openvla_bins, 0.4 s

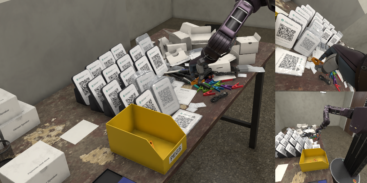R 228 -45 1208, 10 85 51, -55 -38 74, 8, tips 13 25 105, 13 54 106, 5 37 56, -8 35 50, -18 34 45. Camera 1521, -10 -86 -50

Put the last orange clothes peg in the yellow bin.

81 163 78 122 84 102 0 128 128 128 128 128 128 128 128 129 128 128 128 128 128 128
